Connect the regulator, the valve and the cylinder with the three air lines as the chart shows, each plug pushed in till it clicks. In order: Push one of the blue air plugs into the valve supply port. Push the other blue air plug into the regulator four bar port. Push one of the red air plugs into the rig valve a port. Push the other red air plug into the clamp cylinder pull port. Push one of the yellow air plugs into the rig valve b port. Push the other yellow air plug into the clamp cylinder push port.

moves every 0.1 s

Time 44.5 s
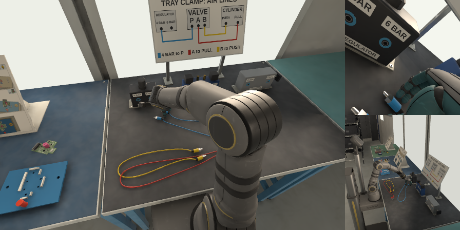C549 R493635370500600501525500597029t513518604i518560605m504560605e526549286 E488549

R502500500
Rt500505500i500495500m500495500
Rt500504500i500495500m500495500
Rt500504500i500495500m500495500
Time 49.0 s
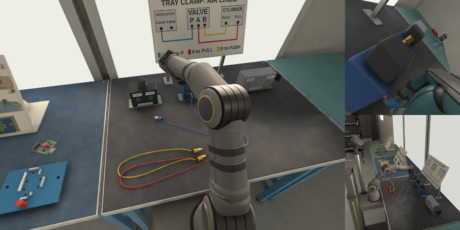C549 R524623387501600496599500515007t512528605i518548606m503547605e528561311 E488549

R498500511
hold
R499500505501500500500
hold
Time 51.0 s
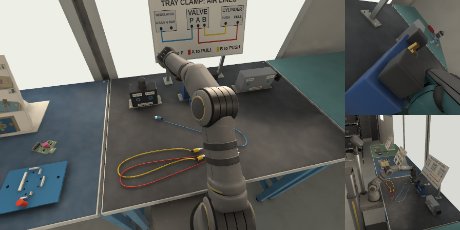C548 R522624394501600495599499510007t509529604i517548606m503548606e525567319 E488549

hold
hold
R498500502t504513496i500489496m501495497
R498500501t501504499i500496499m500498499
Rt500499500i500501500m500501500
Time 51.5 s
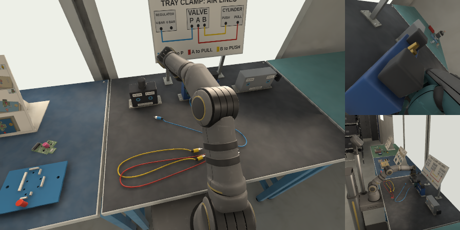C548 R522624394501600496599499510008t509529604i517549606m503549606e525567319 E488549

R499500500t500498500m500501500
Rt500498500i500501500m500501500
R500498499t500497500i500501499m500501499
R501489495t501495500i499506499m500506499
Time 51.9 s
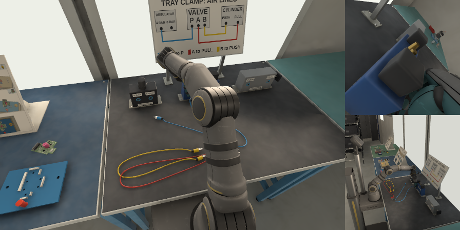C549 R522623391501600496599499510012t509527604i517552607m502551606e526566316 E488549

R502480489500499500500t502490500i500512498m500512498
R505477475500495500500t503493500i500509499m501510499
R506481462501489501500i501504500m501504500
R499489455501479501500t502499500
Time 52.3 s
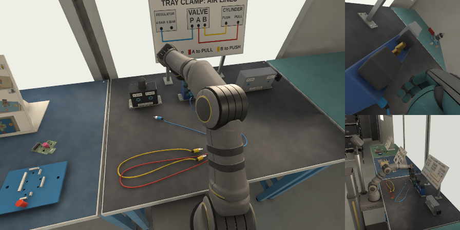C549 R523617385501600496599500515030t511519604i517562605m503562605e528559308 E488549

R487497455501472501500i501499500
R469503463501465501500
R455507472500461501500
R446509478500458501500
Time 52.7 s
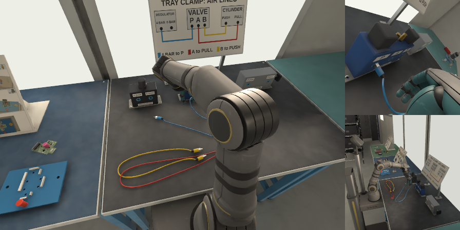C549 R516617373501600498588500548030t512519604i518561605m503561605e529549292 E488549

R443510481500457501500
R444509483501459501500
R448508484501461501500
R457507487501468501500
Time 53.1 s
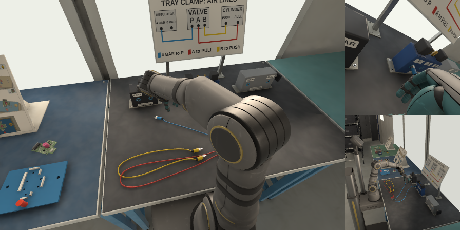C549 R498620367501600500558500582030t512519604i518561605m503561605e528547284 E488549

R466506490501474501500
R477504494500483501500
R485502496500489501500
R492501498
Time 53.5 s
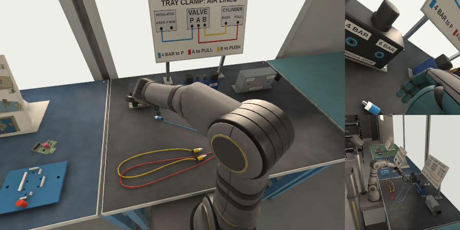C549 R489622364500600500537500593030t512519604i518561605m503561605e528547282 E488549

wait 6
R501499501
hold
hold
hold
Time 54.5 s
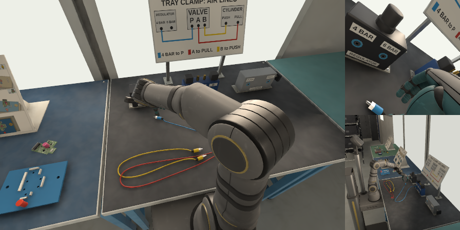C549 R488622364500600500535500594030t512519604i518561605m503561605e528546282 E488549

R501505502500496500500
R500510502500492500500
R500517503500488500500
R500521503500486500500
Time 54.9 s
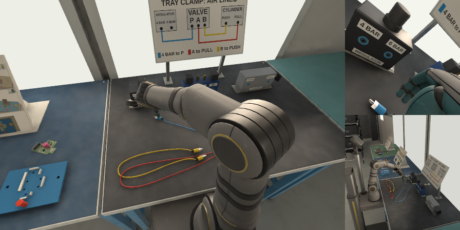C549 R488625365500600500527500596030t512519604i518561605m503561605e528547282 E488549

R500523503500488500500
R500523502500492500500
R500520501
R500517500500498501500
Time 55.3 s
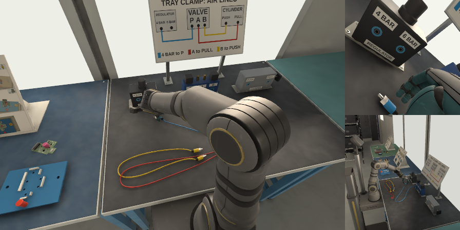C549 R488632365500600500518500598030t512519604i518561605m503561605e528547284 E488549

R501511500
hold
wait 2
R500500501
hold
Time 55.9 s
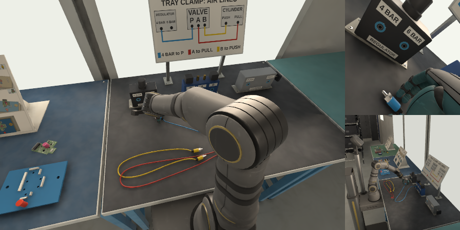C549 R488634365500600500518500598030t512519604i518561605m503561605e528547285 E488549

Rt500504500i500496500m500495500
hold
Rt500504500i500496500m500495500
Rt500503500i500496500m500495500
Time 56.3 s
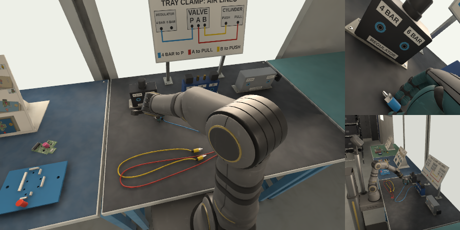C549 R488634365500600500518500598021t512522604i518556605m503555605e528547285 E488549

Rt500503500i500496500m500495500
Rt500503500i500496500m500495500
Rt500504500i500495500m500495500
Rt500504500i500495500m500495500
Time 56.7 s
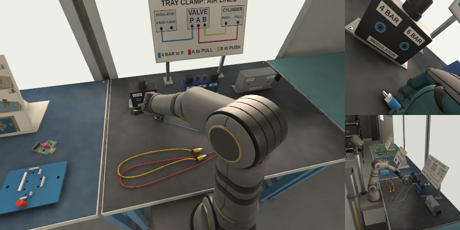C549 R488634365500600500518500598012t513526604i518551605m503549605e528547286 E488549

Rt500504500i500495500m500495500
Rt501500500i500498500m500495500
Rt500503499i500498499m500499499
Rt501509497i499495498m500498498
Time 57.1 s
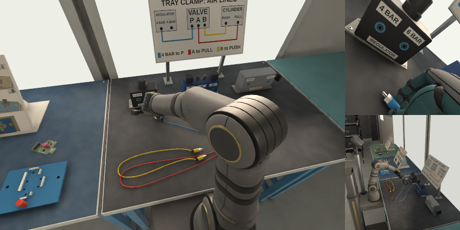C549 R488634365500600500518500598009t513526604i518549605m503546605e528547285 E488549

Rt501516495i499491497m500497498
Rt501517494i499490496m501495498
hold
Ri500489496
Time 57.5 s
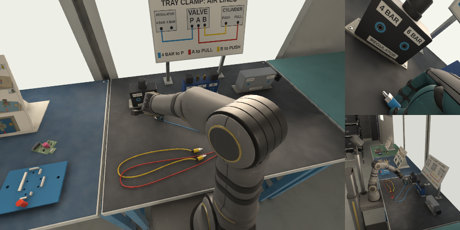C549 R488634365500600500518500598007t513528604i517548605m504546605e528547285 E488549

R501494500m500494497
R500485500
R498475499499500502500
R493469497498500506500
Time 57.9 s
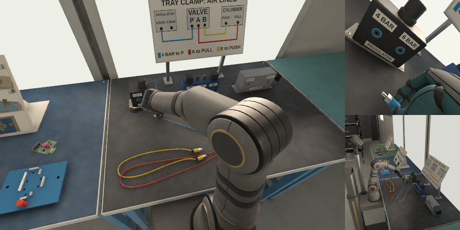C549 R487630365499600500518500598007t512528604i519548605m504546605e528547284 E488549

R485468495496503511500
R476471494494507518500
R473480496493513520500
R476490501492520517500
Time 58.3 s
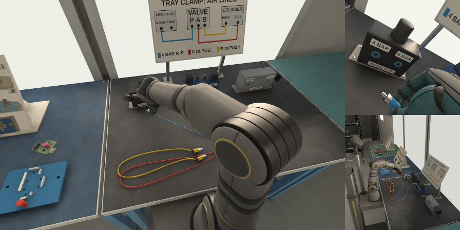C549 R480621363481598495525510596007t512528604i519548605m504546605e529546280 E488549

R480499506491525513500
R484505509490528509500
R487508511489528508500e495510535
R488509511488528507500
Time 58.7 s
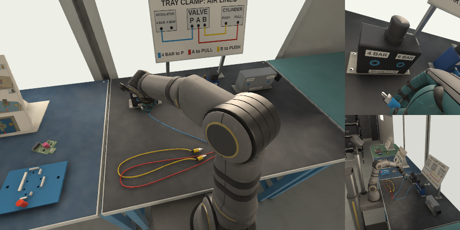C549 R474622365468595492550524583007t512528604i519548605m504546605e527548288 E488549

R489508511488527506500
R490508510489525505500
R492506508491520504500
R494505506493514503500
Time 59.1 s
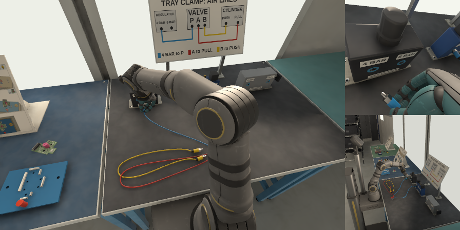C549 R469625365461591490569536563007t512528604i519548605m504546605e522553294 E488549

R497503504495509502500
hold
hold
hold
hold
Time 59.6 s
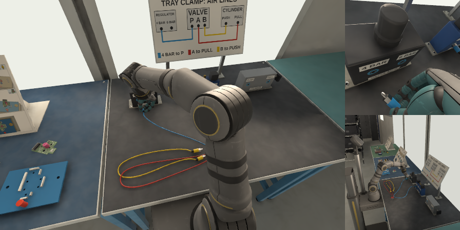C549 R468626365459591490572539558007t512528604i519548605m504546605e521554297 E488549

R499499502499504500500
R498498503497508499500
R496498506494514499500
R494497507492518498500
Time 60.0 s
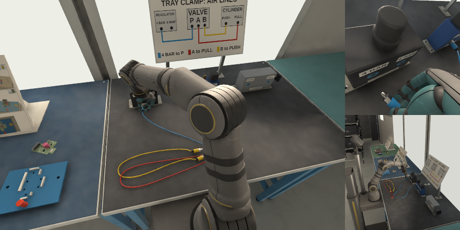C549 R467625366459591490577540549007t512528604i519548605m504546605e520556298 E488549

R493497509491520498500
R492497509491521498500
R492497509491521498500
R493497509492520498500
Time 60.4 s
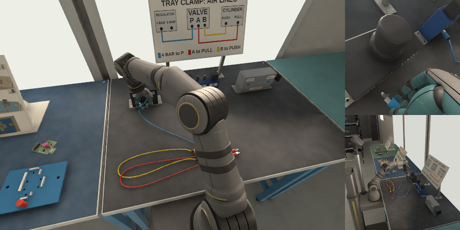C549 R464624369459591490587542526007t512528604i519548605m504546605e515562305 E488549

R495498510494515498500
R496499510496509499500
R497499511
R498499510499502500500
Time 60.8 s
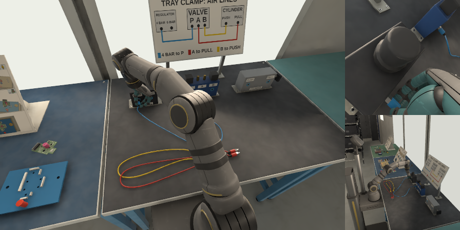C549 R463624372459591490590542515007t512528604i519548605m504546605e510569310 E488549

R499500507
R500500505
hold
hold
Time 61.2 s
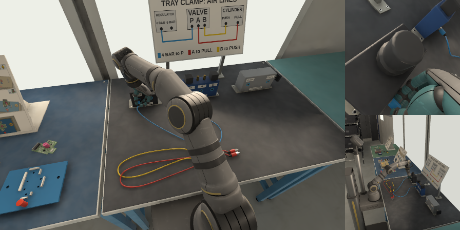C549 R463624373459591490590542514007t511528604i519548605m503547605e509571311 E488549

hold
hold
hold
R500499503500501500500
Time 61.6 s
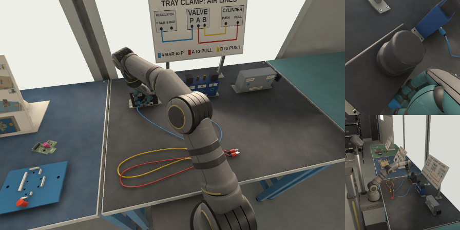C549 R463624373459591490590542514007t511528604i519548605m503547605e509571311 E488549

R499499504500502500500
R499499505
R499499506500502500500
R499500508
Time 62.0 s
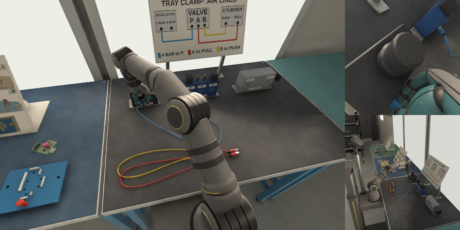C549 R462624374459591491590542512007t511529604i518548605m503547605e508572312 E488549

R499499509
R498500511
R498500511
R498500509t505515495
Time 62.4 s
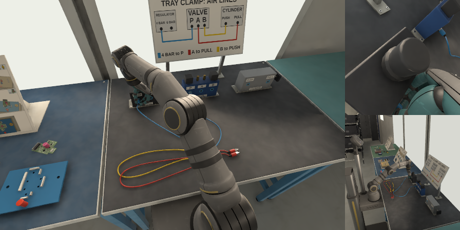C549 R462624376459591490590541511007t509529603i519549606m503548606e507575314 E488549

R498499507
R498499505
R499499503
hold
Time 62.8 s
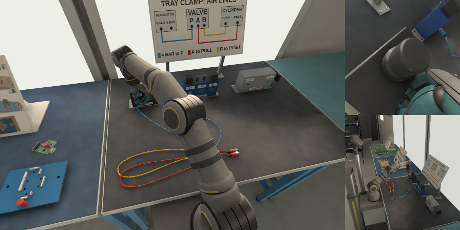C549 R461624381459591491590541511007t510530603i519549606m503549606e505575319 E488549

hold
hold
hold
R500499503t503511497i499491497m501494498
R500499502t501504499i499497499m500498499
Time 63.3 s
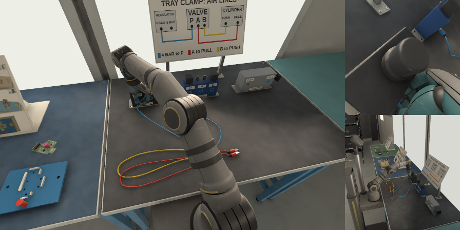C549 R462624375459591491590541511007t510530604i519550606m503549606e507574313 E488549

R500499501t500499500i500501500m500501500
R500500500t500499500i500501500
Rt500498500i500501500m500501500
R501498499t500497500i500502500m500502500
